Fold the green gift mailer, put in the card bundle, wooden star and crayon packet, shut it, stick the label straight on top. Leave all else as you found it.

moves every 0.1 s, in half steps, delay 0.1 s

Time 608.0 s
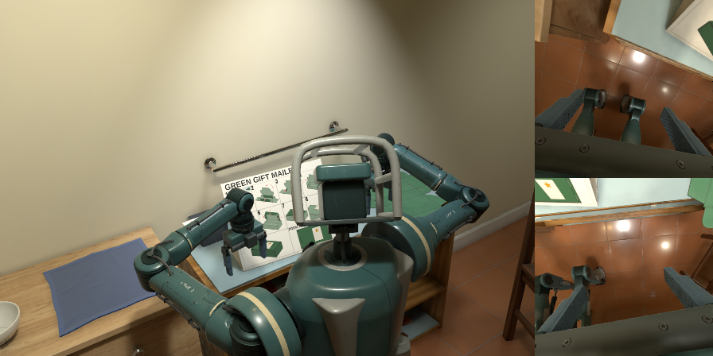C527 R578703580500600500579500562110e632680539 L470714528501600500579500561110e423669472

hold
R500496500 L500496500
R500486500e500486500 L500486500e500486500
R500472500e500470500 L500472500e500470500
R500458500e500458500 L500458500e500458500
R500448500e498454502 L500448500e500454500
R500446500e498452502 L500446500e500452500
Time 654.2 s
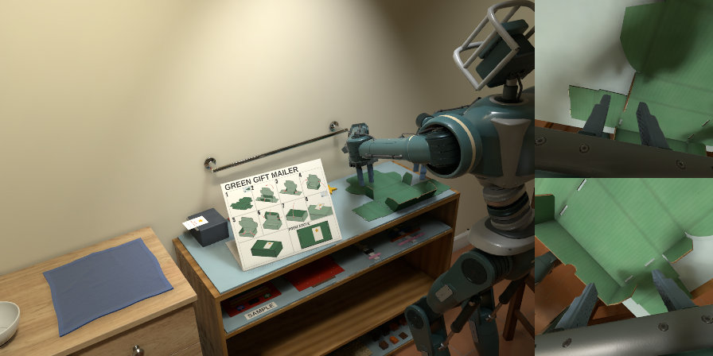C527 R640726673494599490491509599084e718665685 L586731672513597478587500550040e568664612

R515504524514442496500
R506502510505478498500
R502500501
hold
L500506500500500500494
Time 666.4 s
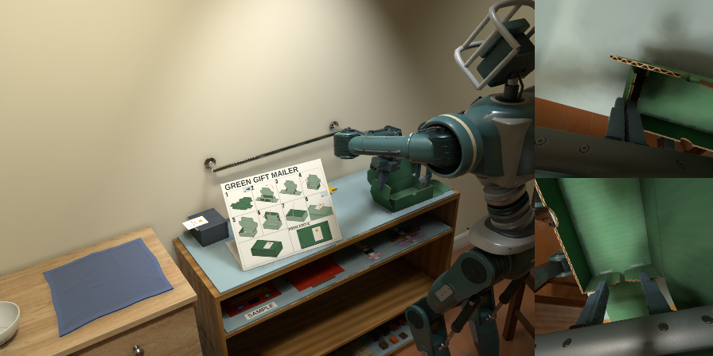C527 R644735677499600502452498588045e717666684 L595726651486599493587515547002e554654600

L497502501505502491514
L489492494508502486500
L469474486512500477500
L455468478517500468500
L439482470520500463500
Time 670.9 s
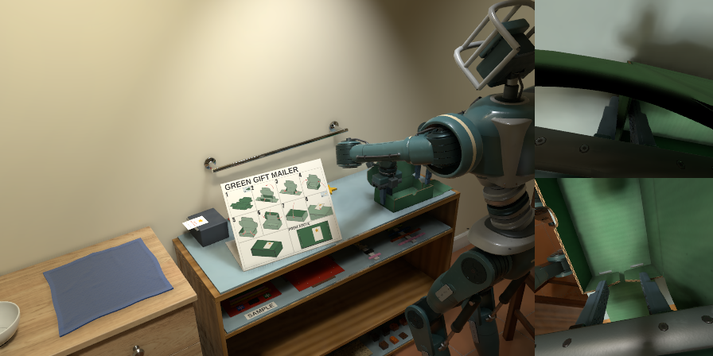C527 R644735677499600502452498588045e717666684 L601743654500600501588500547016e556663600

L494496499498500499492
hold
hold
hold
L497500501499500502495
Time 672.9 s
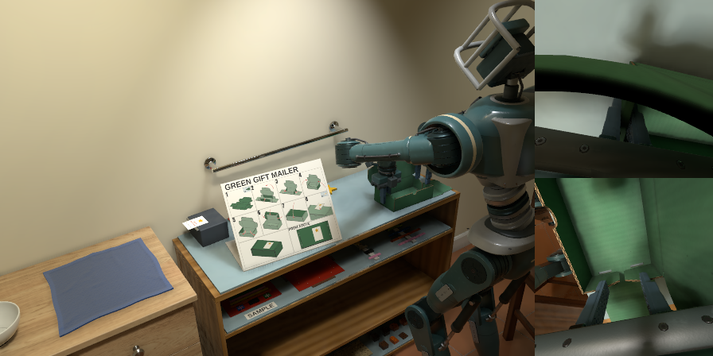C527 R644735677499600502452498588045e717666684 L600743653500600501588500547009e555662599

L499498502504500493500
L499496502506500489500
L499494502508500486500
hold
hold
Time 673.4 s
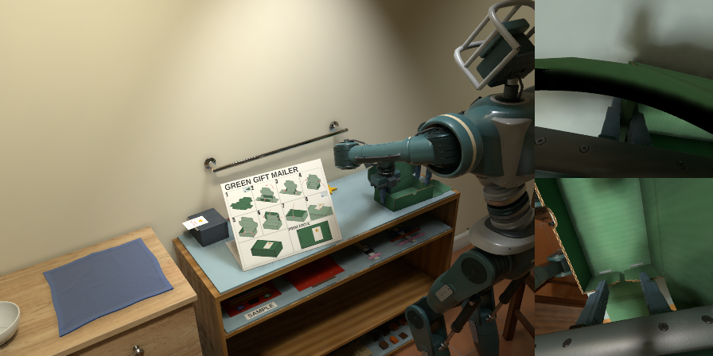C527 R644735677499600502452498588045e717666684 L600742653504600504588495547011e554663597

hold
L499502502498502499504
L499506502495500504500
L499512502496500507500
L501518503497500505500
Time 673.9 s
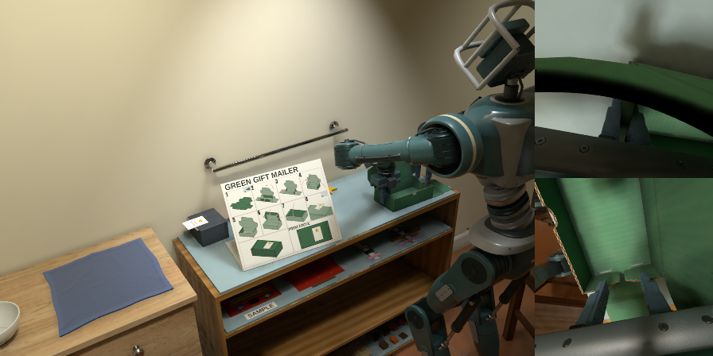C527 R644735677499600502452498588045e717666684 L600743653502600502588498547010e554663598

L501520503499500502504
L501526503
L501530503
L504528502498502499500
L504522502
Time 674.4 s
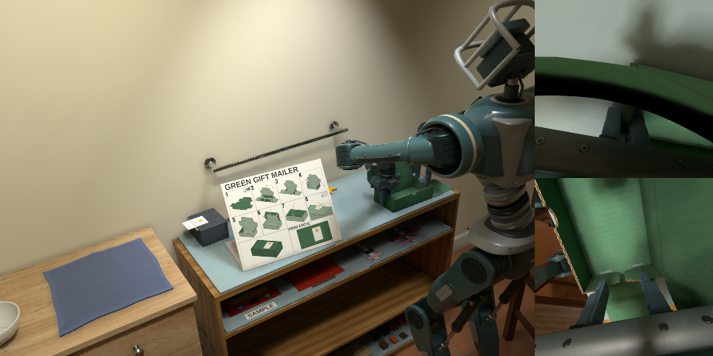C527 R644735677499600502452498588045e717666684 L600745653499600501588500547009e556664599

hold
hold
hold
hold
L504518502498500499517
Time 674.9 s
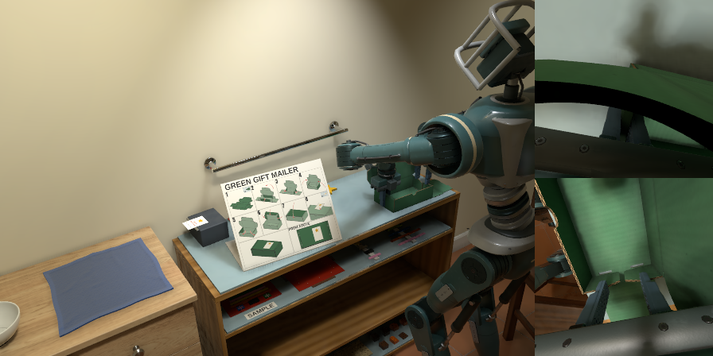C527 R644735677499600502452498588045e717666684 L600746653499600501588500547009e556664599

hold
hold
hold
hold
hold
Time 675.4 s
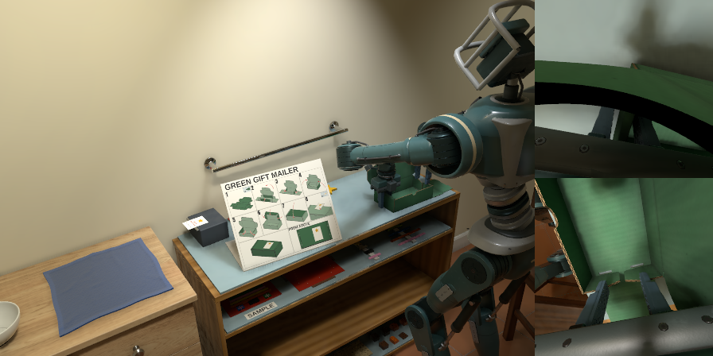C527 R644735677499600502452498588045e717666684 L600747653500600500588500547025e556665599

L503488504e496486503
L504450502e488468501
L501418503499500506500e489452508
L499410502491500518500
L501432503489500521500
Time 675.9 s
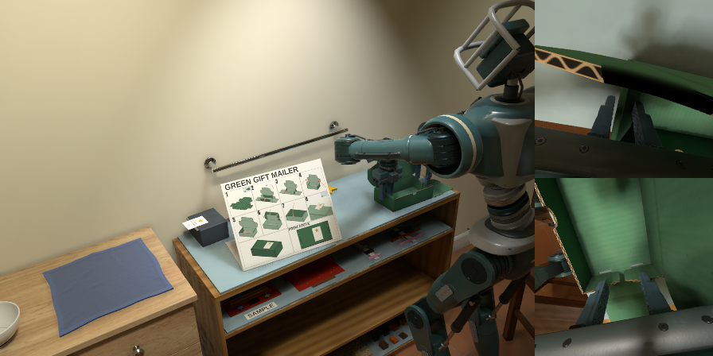C527 R644735677499600502452498588045e717666684 L601735653497600500588503547026e555659600

L503466504
hold
R505526498497500496500
hold
hold
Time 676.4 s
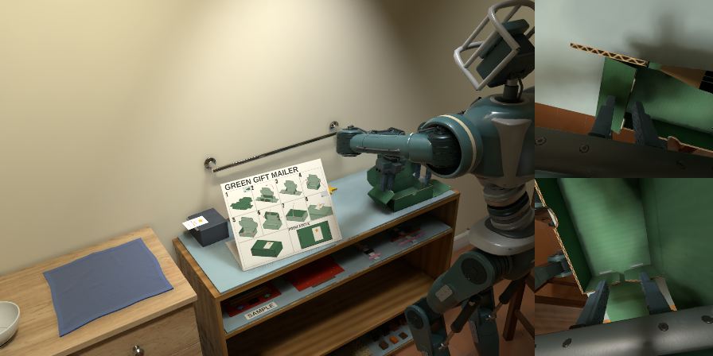C527 R644735677499600502452498588045e717666684 L601729653489599496588512547026e557654604

hold
hold
L498504504
hold
L498504504
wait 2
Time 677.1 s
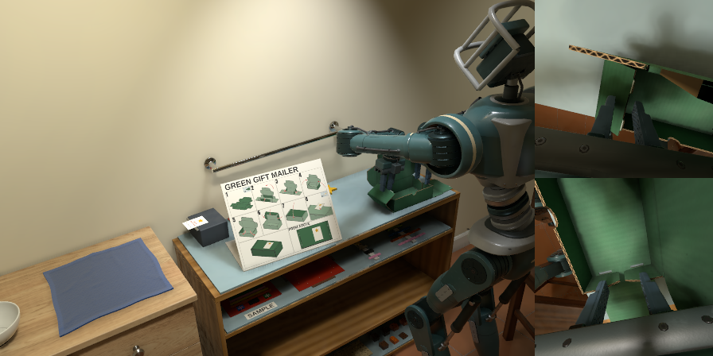C527 R644735677499600502452498588045e717666684 L600729654489599496588511547026e557654604

L471484487506500485490
L442470469515500467500
L418484458526500452500
L419516456530500444500
L440556468531502437500
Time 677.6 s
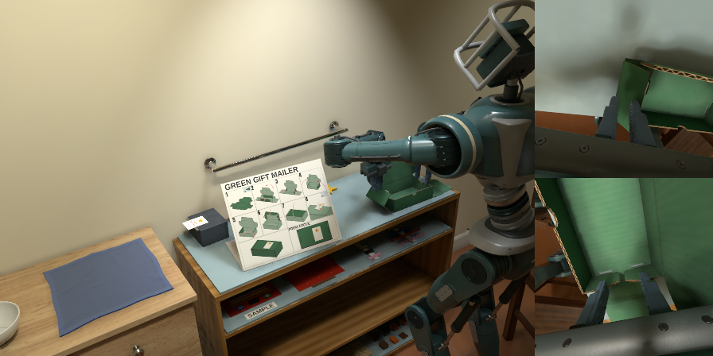C527 R644735677499600502452498588045e717666684 L586727646520597511586477545016e542655576

L469578486533500438504e493552399
L507564508527500453500e508550456
L538528527518500471500e511536497
L553498533510500485500e508520518
L548484528503500495500e505504525
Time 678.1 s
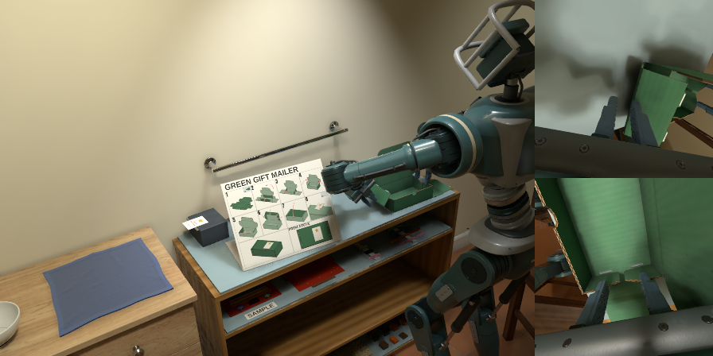C527 R644735677499600502452498588045e717666684 L587737647552580528571440537019e542665564

L545482526496500507500e502490538
L540488524487500520500
L529496518478500536500
L517502511474500545500
L508502506473500551500
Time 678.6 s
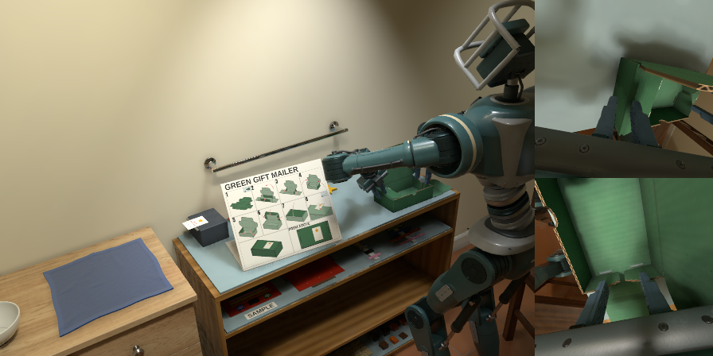C527 R644735677499600502452498588045e717666684 L597733652539590521579456542020e543662575

L503504504472500553500
L501508503474500548500e539474589
L500516504477500542500
L498522504482498533500
L496528503485498524500
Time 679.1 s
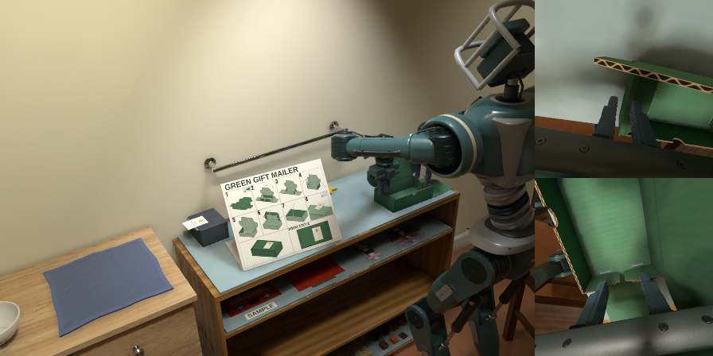C527 R644735677499600502452498588045e717666684 L598733653497600500588503547020e553654600

L495526502491500513500
L495524502496500507500
hold
hold
L496514500513500475500
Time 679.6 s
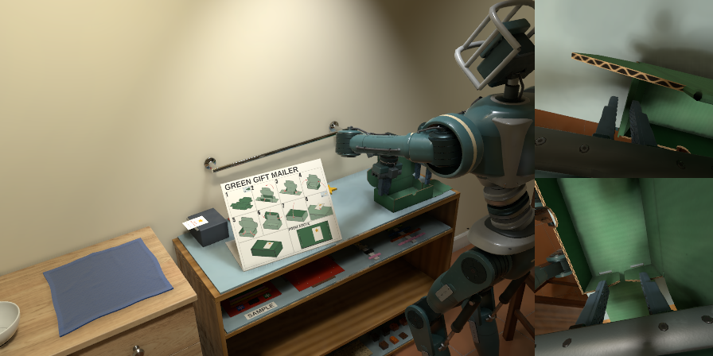C527 R644735677499600502452498588045e717666684 L598733652491599496588510547018e556654603

L495504497527500449503
L493500496536500433500
L498500499537500431504
L511500508530500448500e478528422
L522502519518500471500
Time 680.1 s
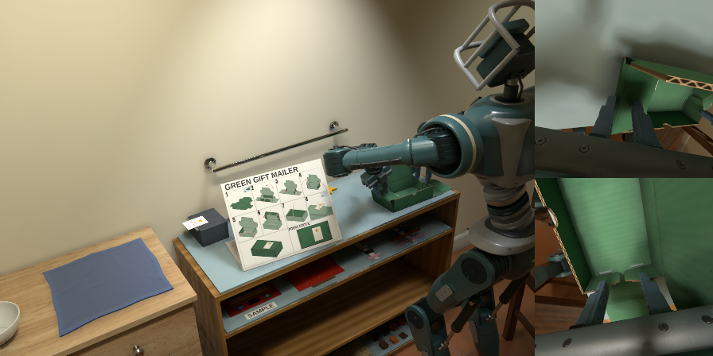C527 R644735677499600502452498588045e717666684 L598732652539589521579455542024e543661577

L525506518497500505500
L514516512479500534500
L505526507472500553500
L500536504469500558505
L499546506475498546500e552494589
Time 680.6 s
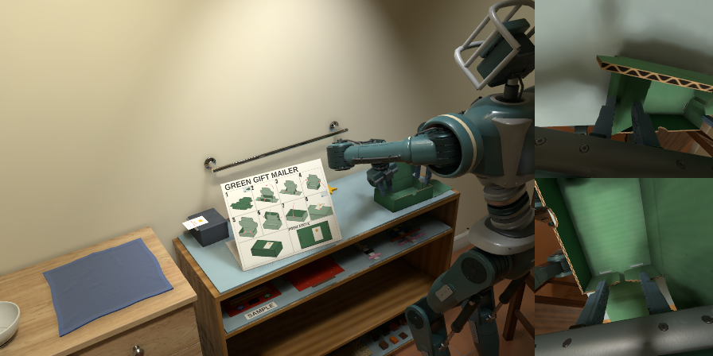C527 R644735677499600502452498588045e717666684 L602733654519598511586478545024e548659589

L495558504483498532504
L497570505
L495580504497500505500
R497506505498500499500 L496506507498500499500
hold
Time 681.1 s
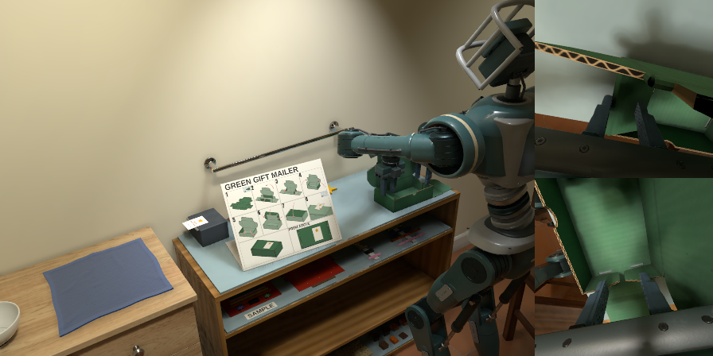C527 R644735677499600503452497588046e717666684 L603734655497600499588503547033e557655603

R497506505
hold
hold
hold
hold
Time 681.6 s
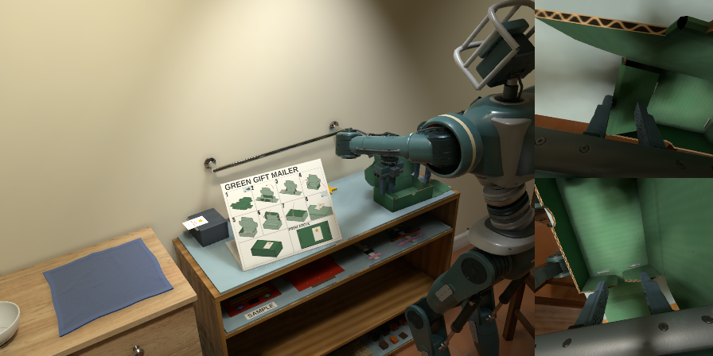C527 R643734678499600503452497588047e717665684 L602733656499600499588501547033e556656603

R501516498494502499497
R502522496489504499493 L500506500504500493500
R504526493 L487502491515502472500
R506530494 L471498482527504451507e435516388
L457504475531502442500e437522364
R504528497495500497500 L456512476530500444511
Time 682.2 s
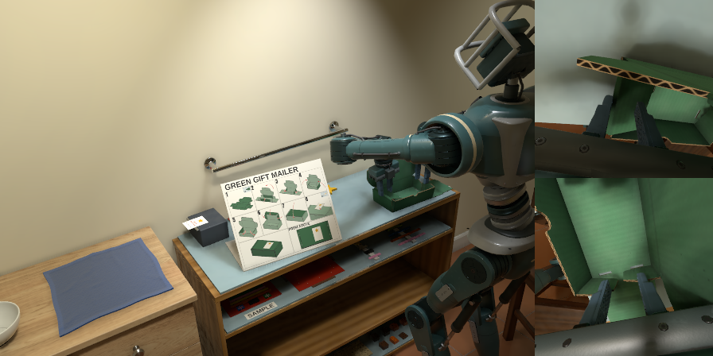C527 R643735677498600500454499589038e718666684 L600733654517598509587481545037e549657591

L469520486524500456500
L486524497517500468500
L512516511509500484500
L530504521502500496490
L537502524496500507500
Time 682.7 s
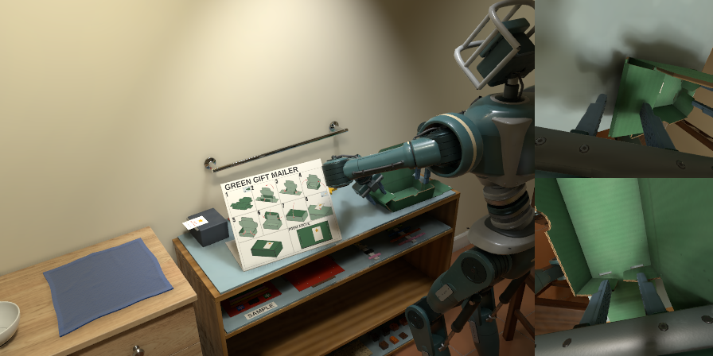C527 R643735677498600500454499589038e718666684 L594736651550583526574444538048e543664571

L532500522491500516483
L524506515483500532500
L518512512475500546492e526470591
L510520510472500553500e536468601
L502526505473500551500e543476593
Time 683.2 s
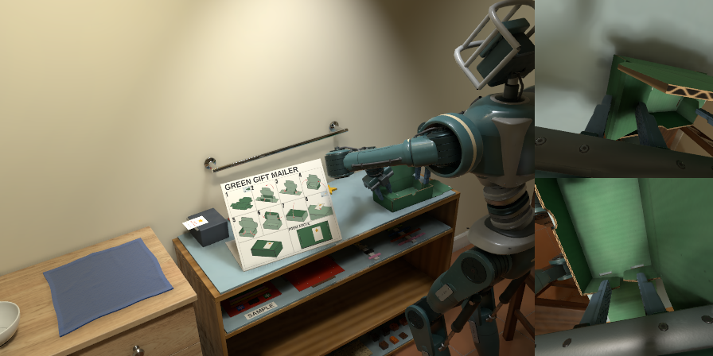C527 R643735677498600500454499589038e717666684 L601735654528595515584468543034e548659589

L502530505482500533500
R501526498493500496500 L500534504491500516500
hold
L500536504497500505506
L500534504497500505510
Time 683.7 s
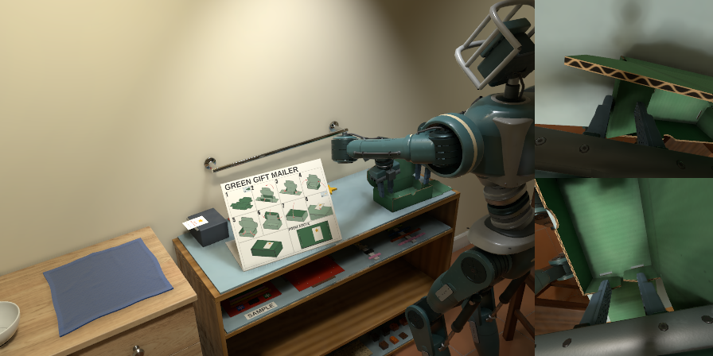C527 R643735677498600500455499589038e717666684 L601734654511599507588487545032e551656596

L502522505498500504500
R502526496493498496506 L502512505499500502500
L502504505
R505526496495500497500 L502504505
L502508505499500506490
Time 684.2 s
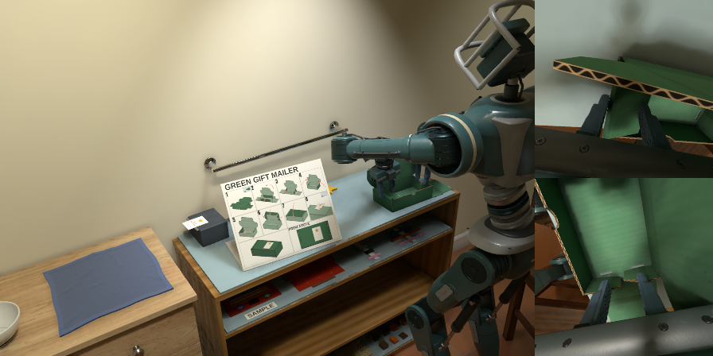C527 R643735677498600500454499589038e717666684 L602735655512599506588487545042e552657596

L501514503497500510500
L501520503493500512500
L501524503493500512500
L500518504
hold
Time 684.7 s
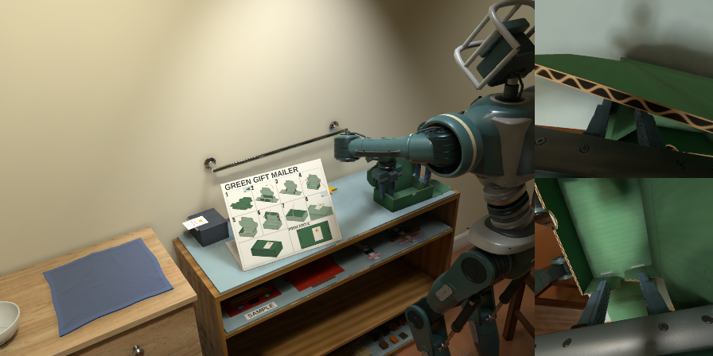C527 R643735677498600500455499589042e717666684 L602738655503600503589496546033e555657600

L501506503
hold
L500506504502500501500
L498510508518500512500
L494514515537500524500
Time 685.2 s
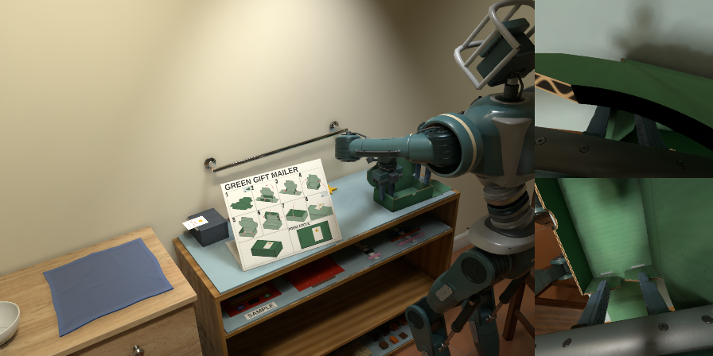C527 R643735677498600500455499589042e717666684 L602739655502600503589497546033e555658601

L492514519548500528500e494506490
L493514521552500526500e499518490
L492512523552500526500e503530490
L493508521552500526500e507540490
L494506524550500525500e513546493
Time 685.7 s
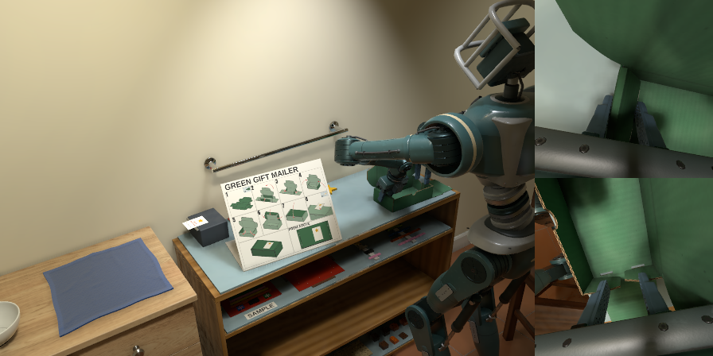C527 R643735677498600500455499589042e717666684 L600742659478587545589499546033e555663598

L495506522543500521490e514542496
L494504515527502512488
L495500509512502502478
L496500507
L498498508502502496492
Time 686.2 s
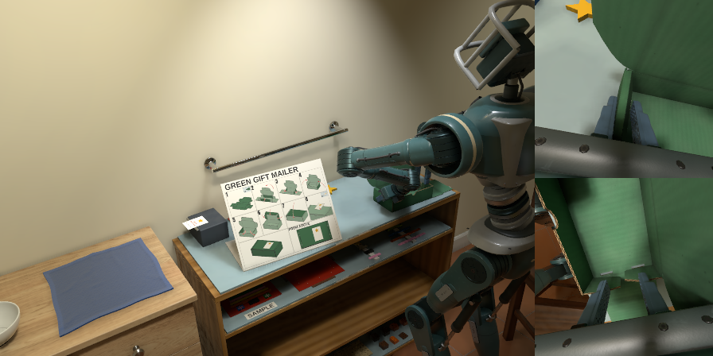C527 R643735677499600500455499589042e717666684 L596743660467569564589499546013e556668596

L501496510502502496495
L501494510504502493495
L504494509506502492495
L504496509506502492500
L505496507504502497500
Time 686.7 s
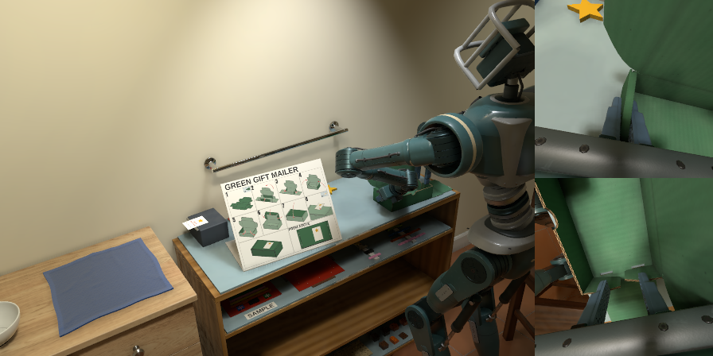C527 R643735677498600500455499589042e717666684 L596742660468569565589497546009e555668595

L505498507501502503500
L505498507501502503500
hold
hold
L503506506500502500506
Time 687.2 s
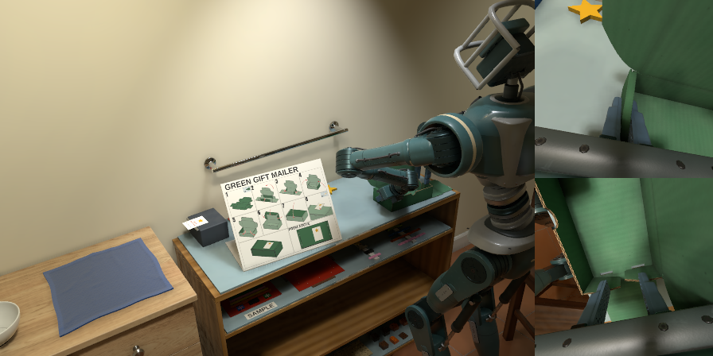C527 R643735677499600500455499589042e717666684 L596742660467569564589499546009e555668595

L504514505499502502500
L504520505497500505500e511506513
L504528505497500505500e517512516
L504532505498500504500
L504534505
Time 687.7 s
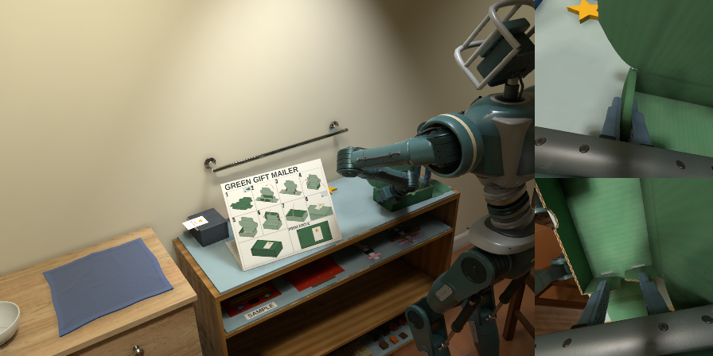C527 R643735677498600500455499589042e717666684 L596744660466569564589502545010e556669596

L504534505
hold
hold
L503530506
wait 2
L501528507501500514500
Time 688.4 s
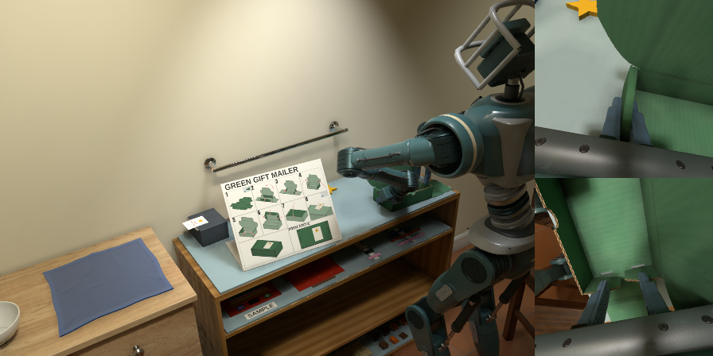C527 R643735677498600500455499589042e717666684 L596744660467570563589502545009e556669596

L499526506501500523500
L498528508503500529500
L497530510504498530506
L499530511507498529500
R502524496 L499528511507498524506
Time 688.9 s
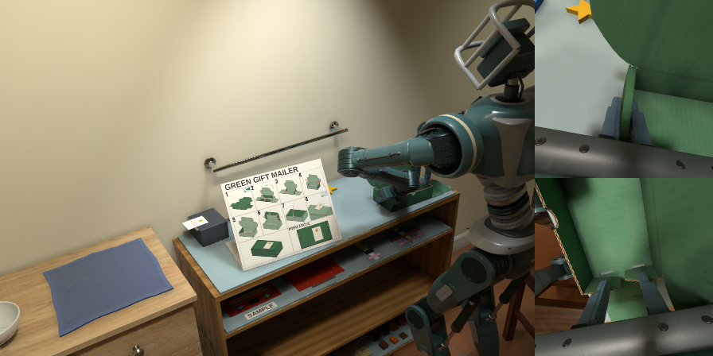C527 R643735677499600500455499589042e717666684 L596744660464569563590507543011e557669598

R502510496 L501524507509496514500e524522515
R506492497494502499496 L502518505509496500500
R528474495494520499500 L503516504507496495500
R549460497493542501496 L505514503505498491500
R562470504493560501500 L505514503503500495506
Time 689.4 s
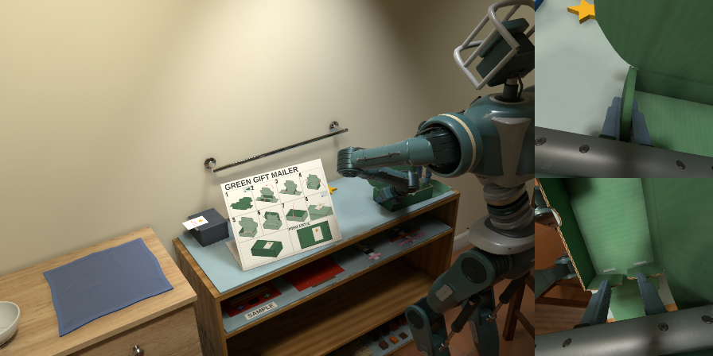C527 R646733676499600498460501592038e720665684 L596744660465569564589503545010e556669597

R559490509493570501496
R554504513491576500500
R548512517491576500496
R542518523493576501500e546498486
R537526529494576499506e543498487
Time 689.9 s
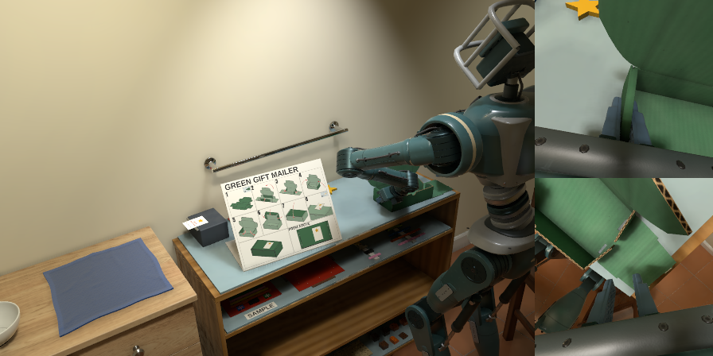C527 R660729678495600493520508598026e737664681 L596744660467570564589500545009e556669596

R531532535493576501500
R528538538493576501500
R524540540493574501500
R520540538493570501500 L501514503
R512526525496544500500
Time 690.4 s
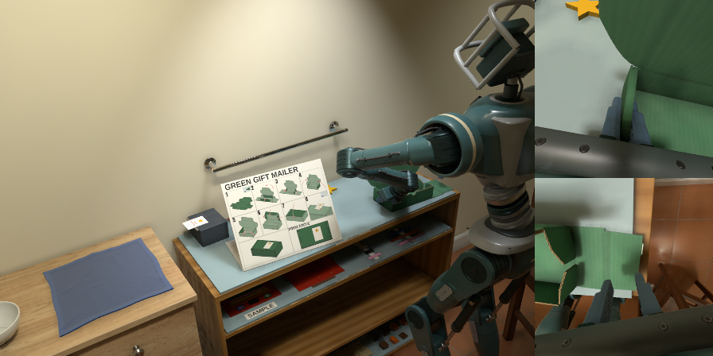C527 R669738687489599492581513557032e746666676 L596744660467570564589500545009e556669596

R504512509498518499500
hold
R499502502
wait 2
R499502502
hold
R499504502
hold
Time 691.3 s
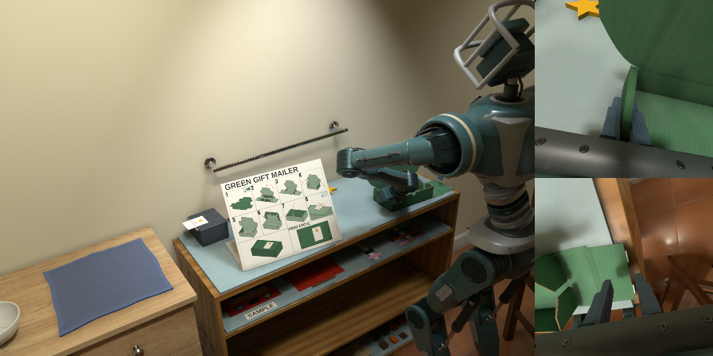C527 R670740689489599492588514545032e746667676 L596744660467570564589500545009e556669596

R499502502
hold
R500514500 L501514503502498501490
R500536496501502498500
R499546493
R496536495
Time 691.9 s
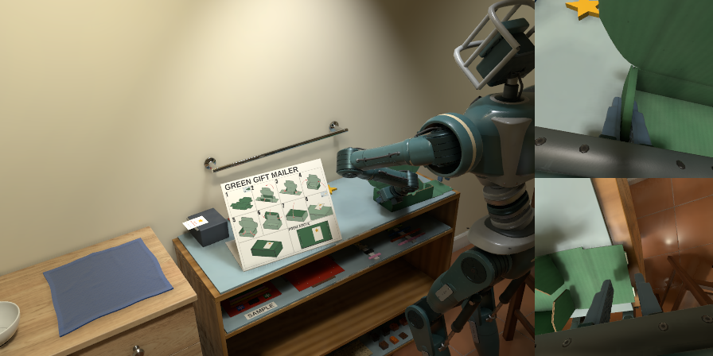C527 R670744689489599492588513545032e746668676 L596744660467570564589501545009e556669596

R491520495
R485508494
R483506493
R486504492
R489498494
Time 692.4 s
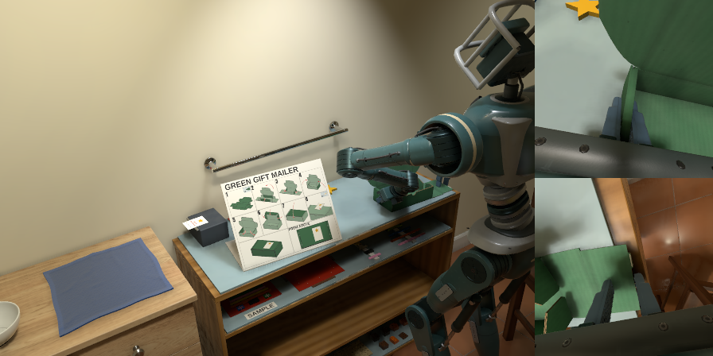C527 R668748687489599493589513544032e743671676 L596744660467570564589501545009e556669596

R489486494499500502500e496488507
R486476492e496488507
R481470490
R474472488
R467474485
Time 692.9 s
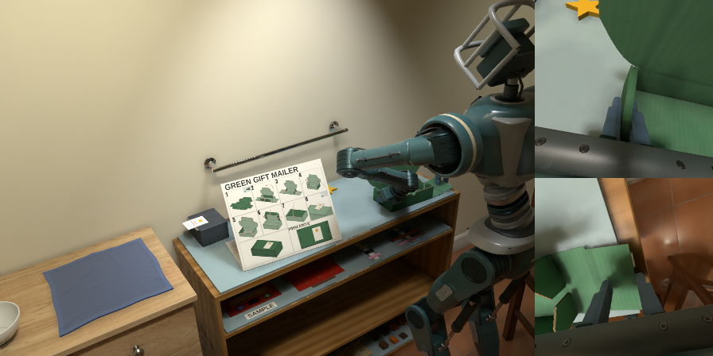C527 R667744687490599494589511544035e743669677 L596744660467570564589501545009e556669596

R462478482499498502490
R459486480499498502500
R458500477500498500490 L503514504503500499500
R474510486502500496500
R485510494503500495489
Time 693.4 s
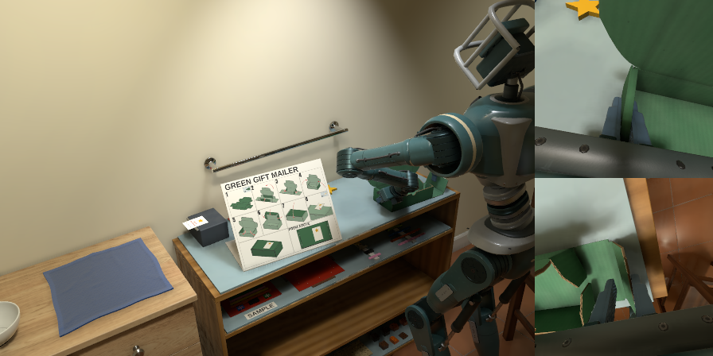C527 R660739684494600495589508544023e737669679 L596744660467570564589500545009e556669596

R494512499
R497512501501500498500
hold
hold
hold
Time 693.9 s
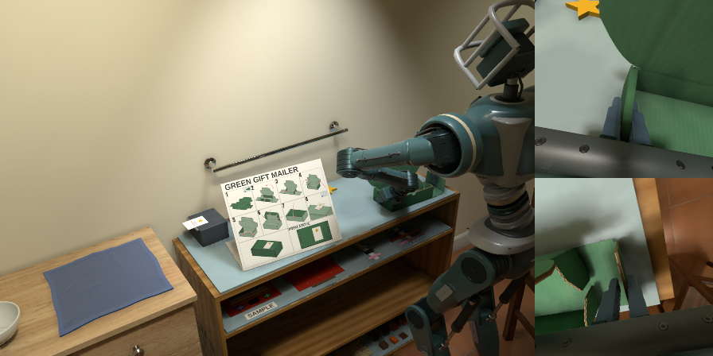C527 R659742683496600497589505544012e734671679 L596744660467570564589500545009e556669596

R499502502500500500488
hold
hold
hold
hold
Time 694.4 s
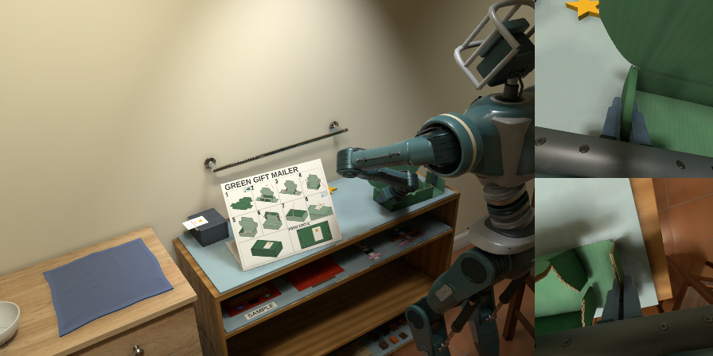C527 R659742683497600497590504544003e734671679 L596744660467570564589500545009e556669596

hold
R494496499500498500500
R492488498
R488478496502500496500
R485466494503500495500
R476460489504498493500
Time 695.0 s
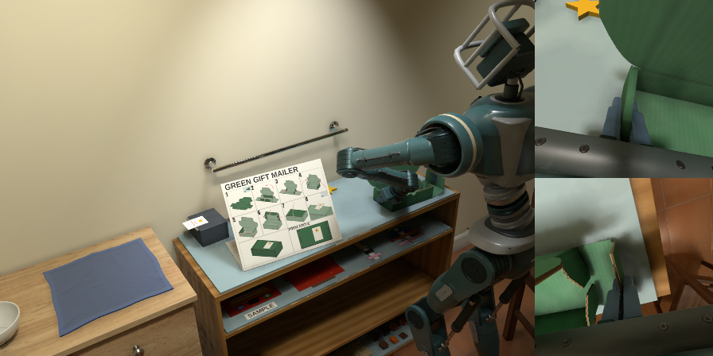C527 R658737683501600499590499544003e731669681 L596744660467570564589500545009e556669596

R467458485506498489500
R460462481508498486500
R457470479507500488500
R466482484504500493500e449490507
R481494492e476494503
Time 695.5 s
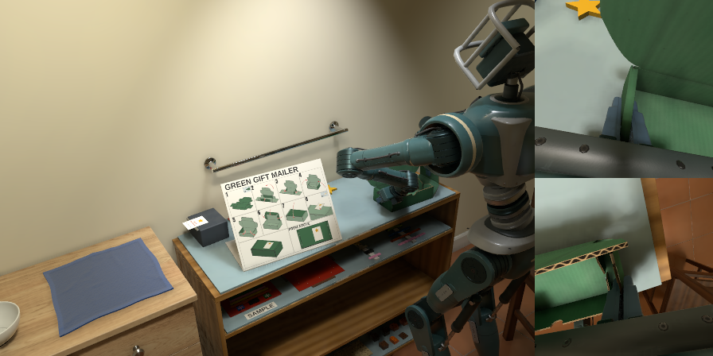C527 R650729679512599504589488544003e720668683 L596744660467570564589500545009e556669596

R494500499500498500500
hold
hold
R504494505497500505514
R512484511494498511500
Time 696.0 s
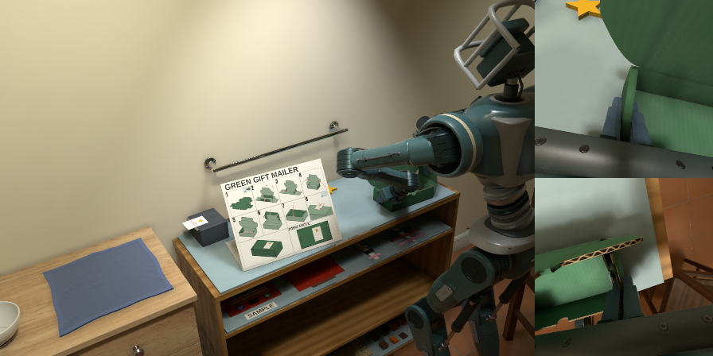C527 R649728678512599504589487544003e717667684 L596744660467570564589500545009e556669596

R528472520489498521500
R545466526484500530500
R562482536481502535500
R571506541480500537500
R562540533478500541500
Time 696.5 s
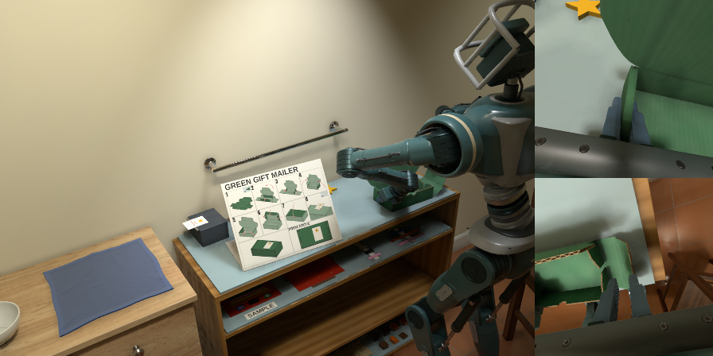C527 R660722684488599493589514544017e737664681 L596744660467570564589500545009e556669596

R542564523478500541500
R512584507480500537500
R485588494483500532500
R466568484487500525500e488534493
R459538480490500519504
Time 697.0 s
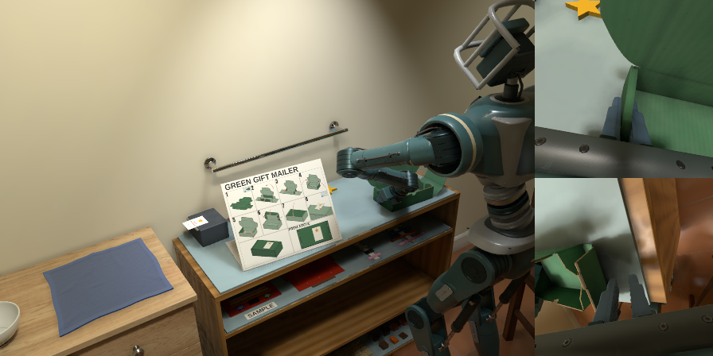C527 R664741686456586476577550538017e753669671 L596744660467570564589500545009e556669596

R459500480491500518500
R462476482491500516500
R459466480493500512500
R455470478
R457476479504500493500
